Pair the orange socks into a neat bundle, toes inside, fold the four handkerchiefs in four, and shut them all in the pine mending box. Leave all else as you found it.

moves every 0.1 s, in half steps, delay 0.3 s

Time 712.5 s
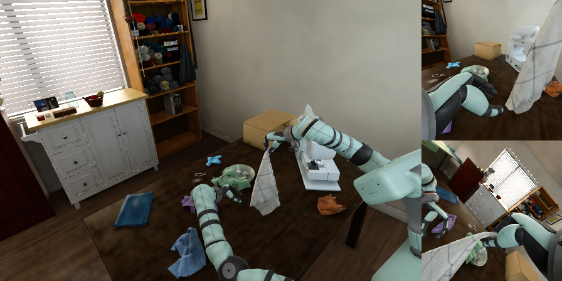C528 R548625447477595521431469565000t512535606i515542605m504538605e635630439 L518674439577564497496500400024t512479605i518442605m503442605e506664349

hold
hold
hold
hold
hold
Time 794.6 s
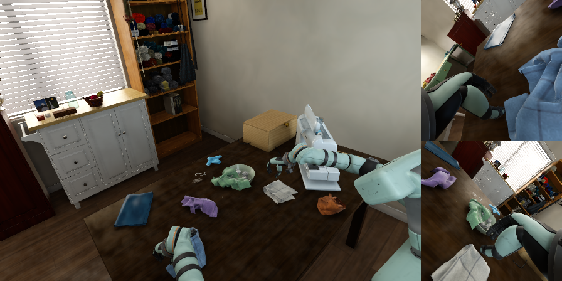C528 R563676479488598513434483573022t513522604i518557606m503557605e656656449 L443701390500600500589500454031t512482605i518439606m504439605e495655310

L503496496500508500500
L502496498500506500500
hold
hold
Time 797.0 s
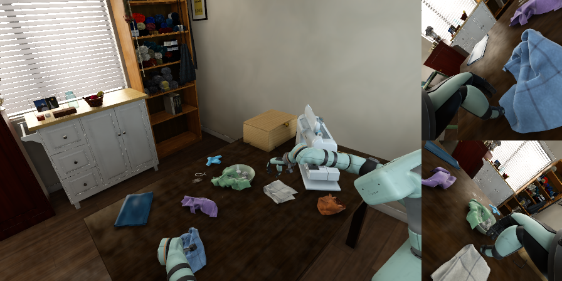C528 R563676479488598513434483573022t513522604i518557606m503557605e656656449 L445705389500600500563500423031t512482605i518439606m504439605e495657306

L502506498500506500500
L502504498500508500500
L504504499500508500500
L504502499
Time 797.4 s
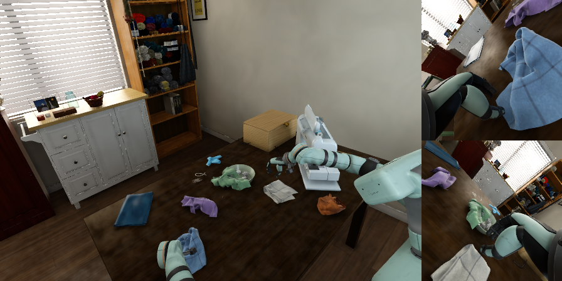C528 R563676479488598513434483573022t513522604i518557606m503557605e656656449 L445707389500600500559500419031t512482605i518439606m504439605e495658306

L502500498500502502500
hold
hold
hold
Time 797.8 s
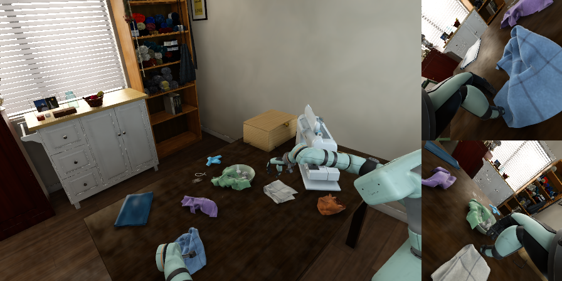C528 R563676479488598513434483573022t513522604i518557606m503557605e656656449 L445709389500600500555500416031t512482605i518439606m504439605e495659306

L504496499
L504498499
L502500498
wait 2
L504498499
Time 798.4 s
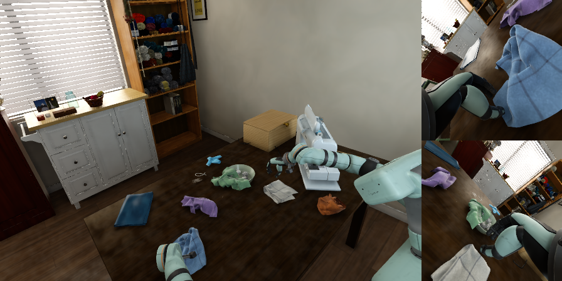C528 R563676479488598513434483573022t513522604i518557606m503557605e656656449 L445710389500600500554500416031t512482605i518439606m504439605e495659306

hold
L502498498
hold
hold
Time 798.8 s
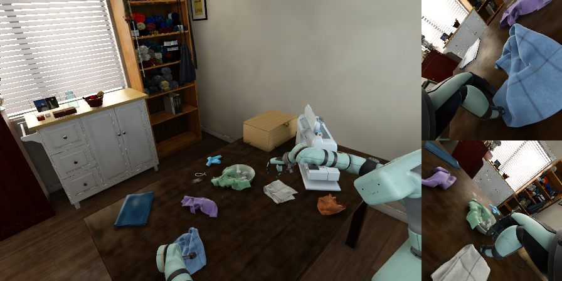C528 R563676479488598513434483573022t513522604i518557606m503557605e656656449 L445710389500600500554500416031t512482605i518439606m504439605e495660306

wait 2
L502498498
L502500498
hold
L504498501
L504500501
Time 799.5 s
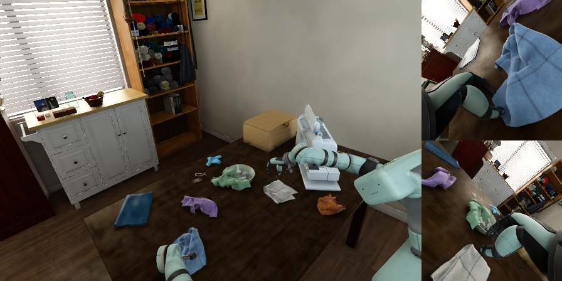C528 R563676479488598513434483573022t513522604i518557606m503557605e656656449 L445711389500600500554500416031t512482605i518439606m504439605e495660306

hold
L502500498
Lt501501500
hold
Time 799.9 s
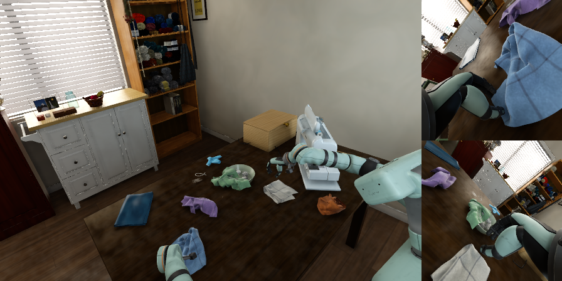C528 R563676479488598513434483573022t513522604i518557606m503557605e656656449 L445711389500600500555500416031t512482605i517439605m504439605e496660306

hold
Lt501495500i500506500m500505500
Lt500495500
Lt500495500i500506500m500505500
Lt500495500i500506500m500505500
Lt500495500i500506500m500505500
Lt500495500i500506500m500505500
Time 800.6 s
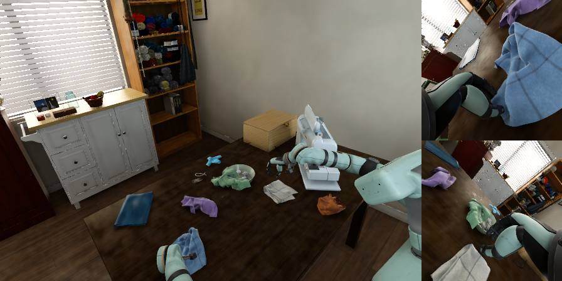C528 R563676479488598513434483573022t513522604i518557606m503557605e656656449 L445711389500600500554500416023t513479605i517443606m504443605e496660306

Lt500495500i500506500m500505500
L502502498t500495500i500506500m500505500
Lt500495500i500507500m500505500
Lt500494500i500507499m500505500
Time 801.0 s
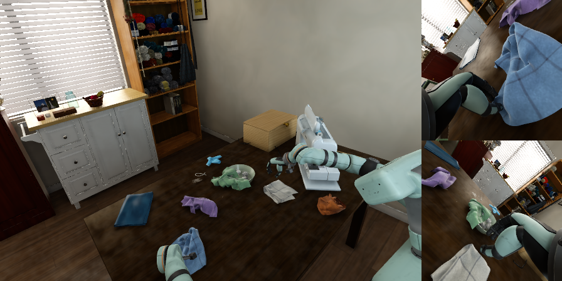C528 R563676479488598513434483573022t513522604i518557606m503557605e656656449 L445711389500600500555500416012t513474605i517450606m504449605e495660306

L502500498t500494500i500508498m500505500
Lt500493500i500507498m500506500
L502502498t500496499m500506499
Lt500495498i500503499
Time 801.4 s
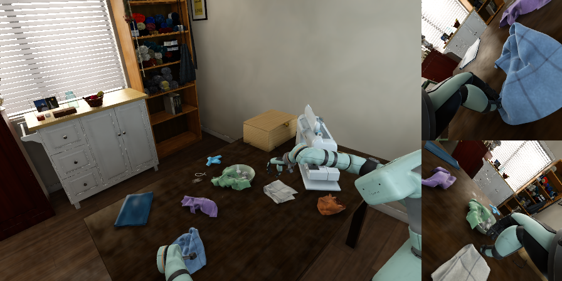C528 R563676479488598513434483573022t513522604i518557606m503557605e656656449 L445711389500600500555500416003t513470605i518455606m504454606e496660306

L502502498t501489497i499506498
Lt501485496i499508497m500503498
Lt501483495i499509497
hold
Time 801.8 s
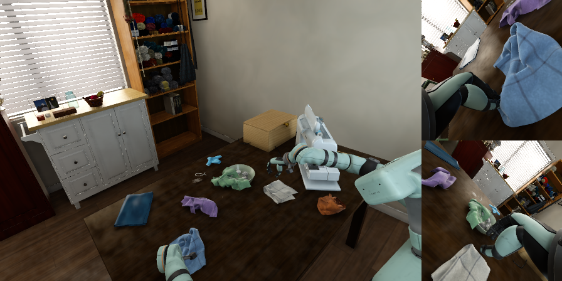C528 R563676479488598513434483573022t513522604i518557606m503557605e656656449 L445711389500600500555500416000t513470606i518457606m503459606e495660306

L502500498m501503498
Lm501504498
L502502498
hold
hold
hold
L502500498
hold
L502502498
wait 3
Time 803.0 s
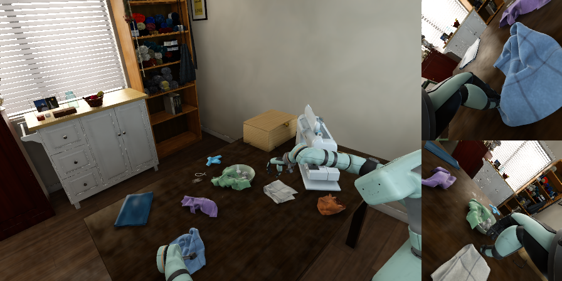C528 R563676479488598513434483573022t513522604i518557606m503557605e656656449 L445711389500600500555500416000t513469606i519457606m504459605e495660306

L497480495
L493462493502502498500
L493448493
L497438493
L501432496502500502500t502484495
L504432499506500503500
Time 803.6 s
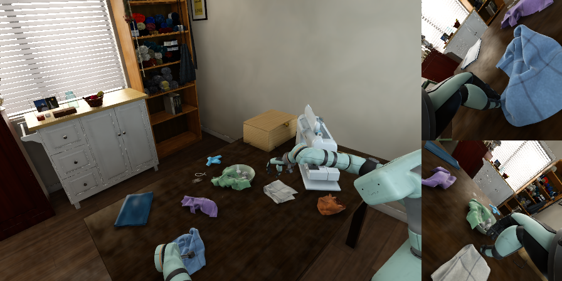C528 R563676479488598513433483573022t513522604i518557606m503557605e656656449 L444707388500600500554500416000t512468606i519458606m504459605e495659306

L506434501506500503500
L510438502506500503500
L512442502506500503500i498509496
L512452502504500503500
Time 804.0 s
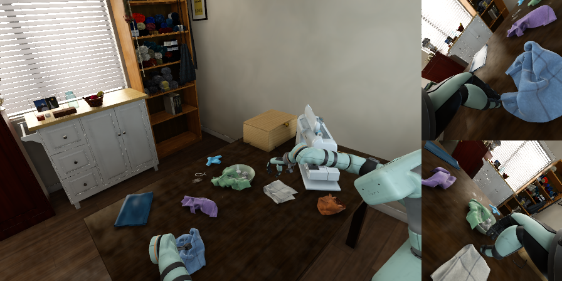C528 R563676479488598513434483573022t513522604i518557606m503557605e656656449 L443694388499600503554503416000t512468606i519458606m504459605e495653304

L510470502
hold
hold
hold
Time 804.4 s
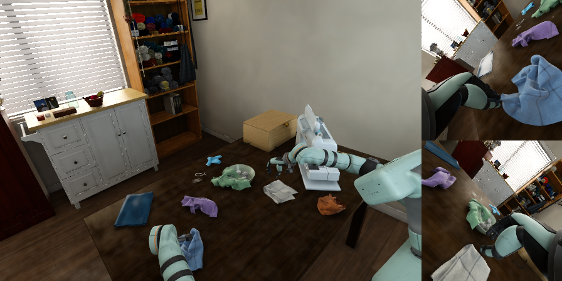C528 R563676479488598513434483573022t513522604i518557606m503557605e656656449 L445682388497600506554507416000t512468606i519458605m504459605e496649303

hold
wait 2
R508496489502494500500 L508470502502502502500
R512494478504490499500 L514444503
R516492472504490499500 L522432504504502503500
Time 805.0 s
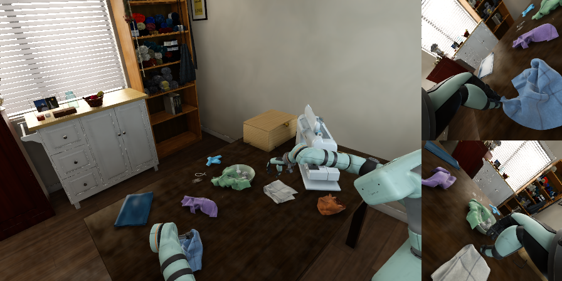C528 R563676479488598513434483573022t513522604i518557606m503557605e656656449 L445681389497600506554507416000t511468606i519459605m504459605e496649303

R516490470504490499500 L526432505504504503500
R516490470505488497500 L527430507504504503500
R516492470505486497500 L529428510504502501500
R514492468504486499500 L534430513504504501500
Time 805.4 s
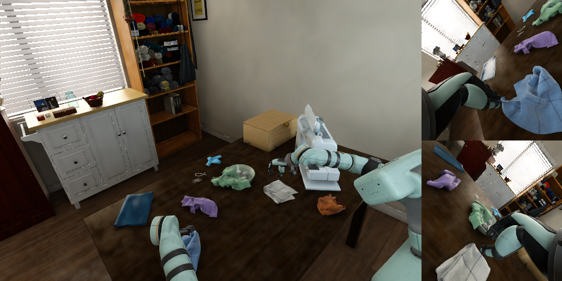C528 R564675475488598515429481568022t513522604i518557606m503557605e659656450 L448672389495600508552509415000t511469606i519459605m504459605e496646302

R515492466506486499500 L540430514506504503500
R515492466507486497500 L546430517506504503500
R513490466507486497500 L551430518504506503500
R512488468507486497500 L559430522504506503500
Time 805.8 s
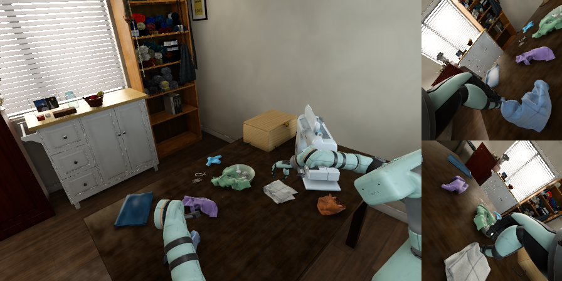C528 R567674469488598518423480560022t513522604i518557606m503557605e663656450 L454657392495599511550512414000t511469606i519459605m504459605e496642304

R513490466506486499500 L566430527506506503500
R511490465508486500500 L573434533506506501500
R508490467509486498500 L575442535504506501500
R506492467509486498500 L574456537504508503500
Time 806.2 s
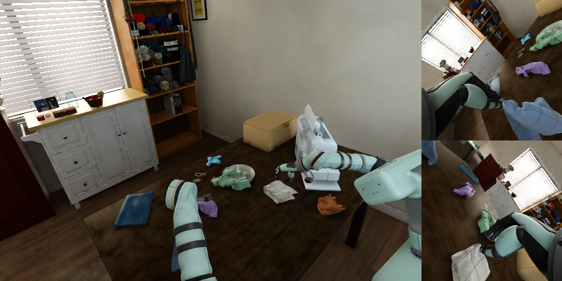C528 R570673462488597522416478550022t513522604i518557606m503557605e666655450 L465642396493599514546516413000t511468606i519459605m504459605e497638307

R504494468508488500500 L574468539504508503500
R502496470506490499500 L572476540504506501500
R502498470507490497500 L571482542504506501500
R500498469509492498500 L569486542504506501500e507488540
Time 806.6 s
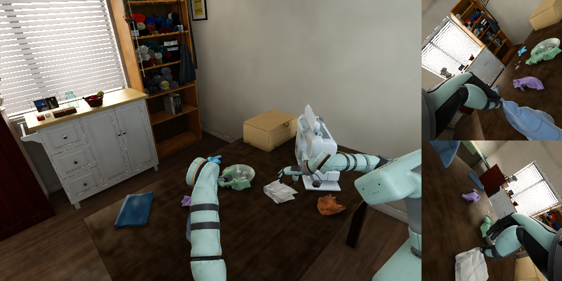C528 R571671454486595527411476539022t513522604i518557606m503557605e668654450 L481630404492598518542520411000t510468606i519460605m504459605e497634315

R500498469506492499500 L569486542504506501500e510488545
R497496471506492499500 L568488540504506501500
R497496475506492499500 L566490539504506501500
R495498475506494499500 L564492539502506500500
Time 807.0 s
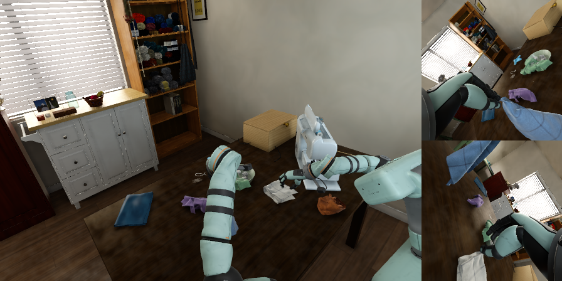C528 R571671448485594532408475531022t513522604i518557606m503557605e667654450 L496626413492597521537523410000t510468606i519460605m504459605e499631323

R494498476506494499500 L560492536502506500500
R496496479506494499500 L557496533504504501500
R496496481504494499500 L550496528504504501500
R498498487 L530496516
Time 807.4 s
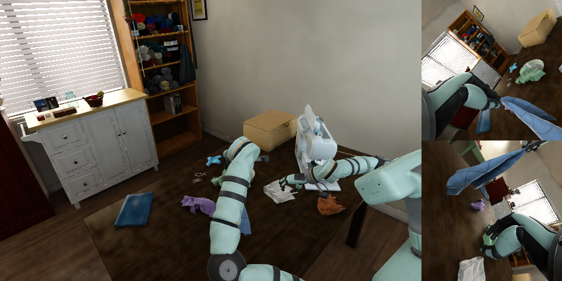C528 R569671442484592536407474525022t513522604i518557606m503557605e664654450 L511625422492597523533524409000t510468606i519460605m504459605e502629333

L511496504
hold
R500496498
hold
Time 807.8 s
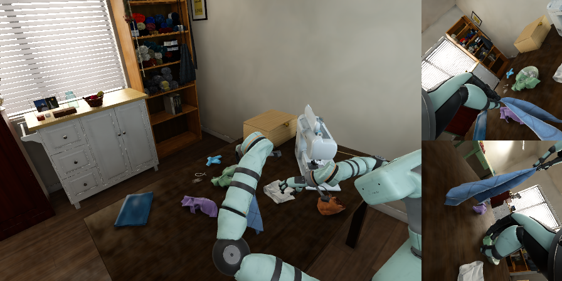C528 R568671439483591538405474520022t513522604i518557606m503557605e662654450 L520624429492597525531526408000t510468606i519460605m504459605e504628339

hold
L500498498
L498498498
hold
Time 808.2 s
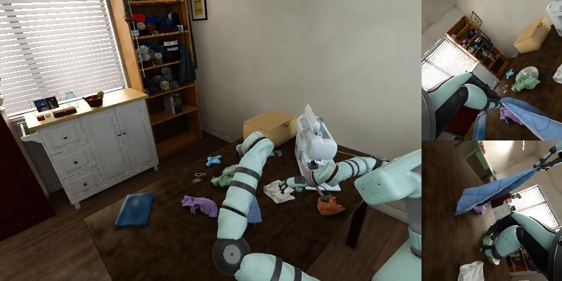C528 R568671439484591538405474520022t513522604i518557606m503557605e662654450 L521624429492596525531526409000t510468606i519460605m504459605e504628340

hold
hold
hold
hold
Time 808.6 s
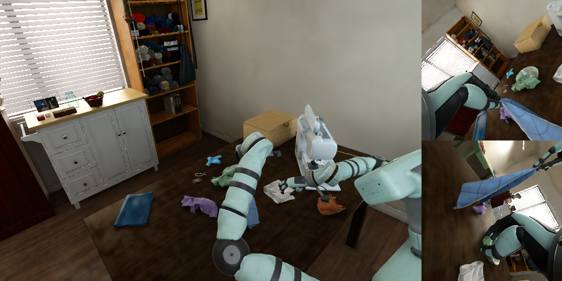C528 R568671439484591538405474520022t513522604i518557606m503557605e662654450 L520624429492596525531526409000t510468606i519460605m504459605e504628339

hold
hold
hold
hold
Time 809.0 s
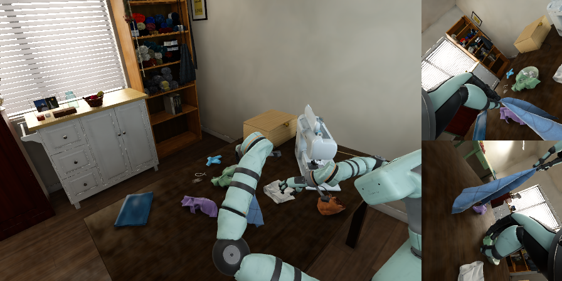C528 R568671439484591538405474520022t513522604i518557606m503557605e662654450 L520624429492596525531526409000t510468606i519460605m504459605e504628339

hold
hold
hold
hold
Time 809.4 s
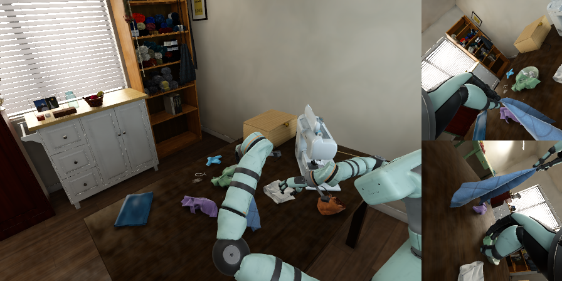C528 R568671439484591538405474520022t513522604i518557606m503557605e662654450 L520624429492596525531526409000t510468606i519460605m504459605e504628339

hold
hold
hold
hold
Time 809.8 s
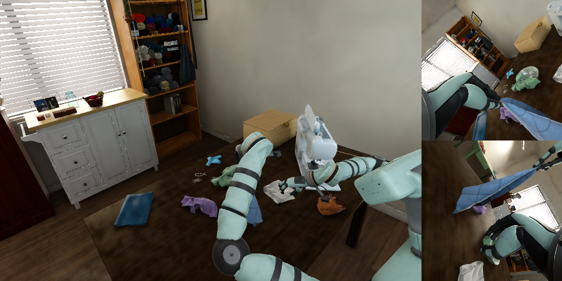C528 R568671439484591538405474520022t513522604i518557606m503557605e662654450 L520624429492596525531526409000t510468606i519460605m504459605e504628339

hold
hold
hold
hold
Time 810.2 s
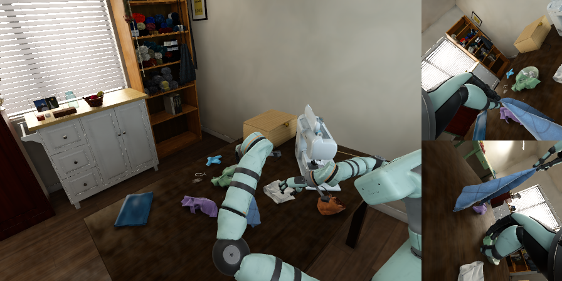C528 R568671439484591538405474520022t513522604i518557606m503557605e662654450 L520624429492596525531526409000t510468606i519460605m504459605e504628339

hold
hold
hold
hold
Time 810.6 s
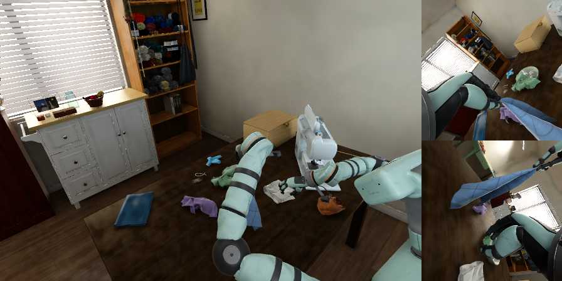C528 R568671439484591538405474520022t513522604i518557606m503557605e662654450 L520624429492596525531526409000t510468606i519460605m504459605e504628339

hold
hold
hold
hold
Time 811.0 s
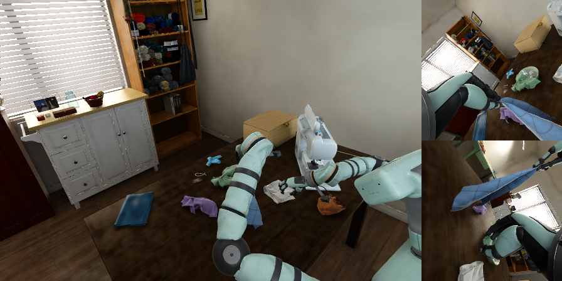C528 R568671439484591538405474520022t513522604i518557606m503557605e662654450 L520624429492596525531526409000t510468606i519460605m504459605e504628339

hold
hold
hold
hold
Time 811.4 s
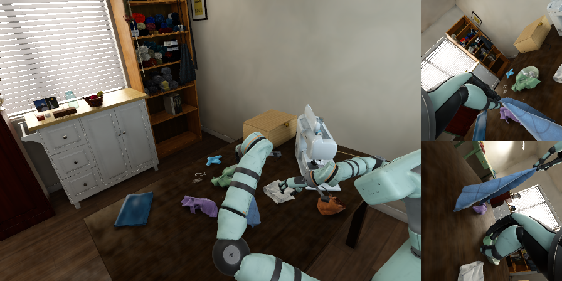C528 R568671439484591538405474520022t513522604i518557606m503557605e662654450 L520624429492596525531526409000t510468606i519460605m504459605e504628339

hold
hold
hold
hold
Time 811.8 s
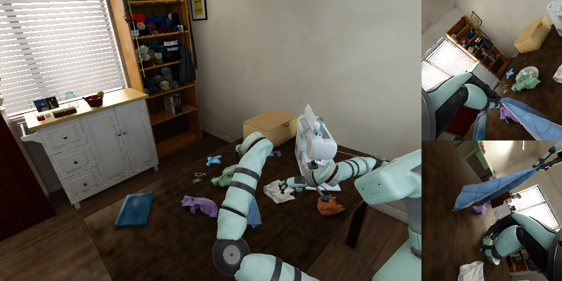C528 R568671439484591538405474520022t513522604i518557606m503557605e662654450 L520624429492596525531526409000t510468606i519460605m504459605e504628339

hold
hold
hold
hold
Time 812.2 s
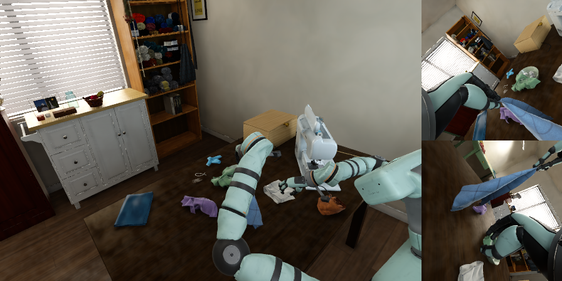C528 R568671439484591538405474520022t513522604i518557606m503557605e662654450 L520624429492596525531526409000t510468606i519460605m504459605e504628339

hold
hold
hold
hold
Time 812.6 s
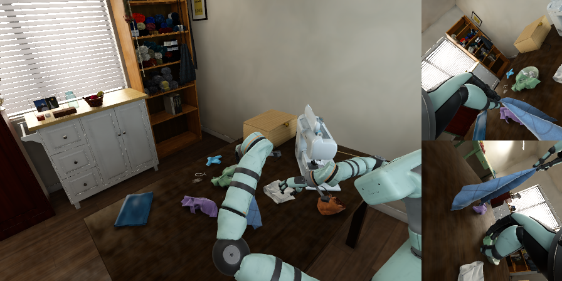C528 R568671439484591538405474520022t513522604i518557606m503557605e662654450 L520624429492596525531526409000t510468606i519460605m504459605e504628339

hold
hold
hold
hold
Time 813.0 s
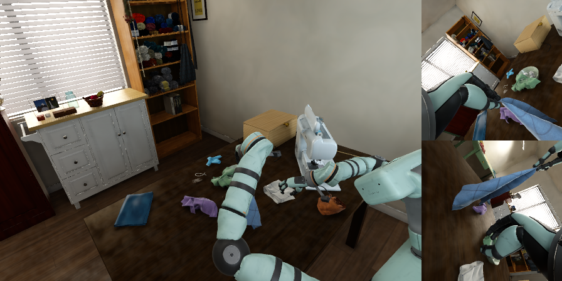C528 R568671439484591538405474520022t513522604i518557606m503557605e662654450 L520624429492596525531526409000t510468606i519460605m504459605e504628339

hold
hold
hold
hold
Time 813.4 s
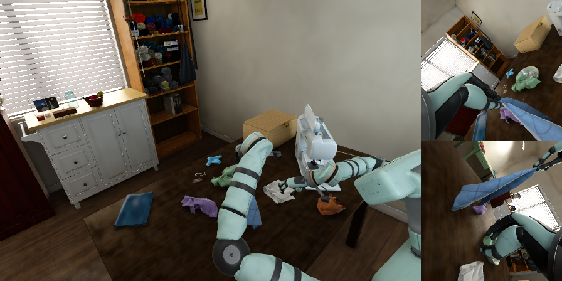C528 R568671439484591538405474520022t513522604i518557606m503557605e662654450 L520624429492596525531526409000t510468606i519460605m504459605e504628339

hold
hold
hold
hold
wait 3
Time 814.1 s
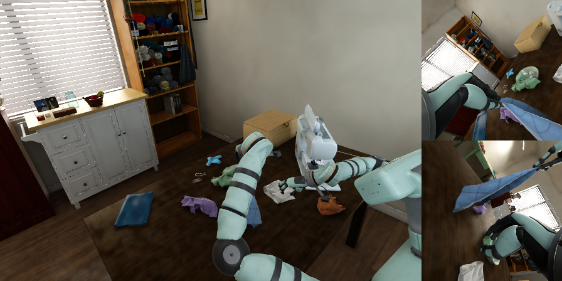C528 R568671439484591538405474520022t513522604i518557606m503557605e662654450 L520624429492596525531526409000t510468606i519460605m504459605e504628339

hold
hold
hold
hold
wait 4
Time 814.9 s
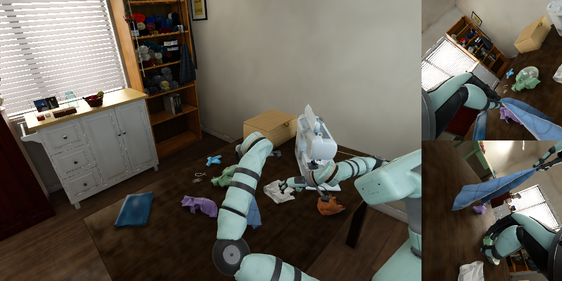C528 R568671439484591538405474520022t513522604i518557606m503557605e662654450 L520624429492596525531526409000t510468606i519460605m504459605e504628339

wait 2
R498496502493506503500t500497500i500503500m500503500
R494494501485510505500
R492492500480512506500
R490492500480514508500
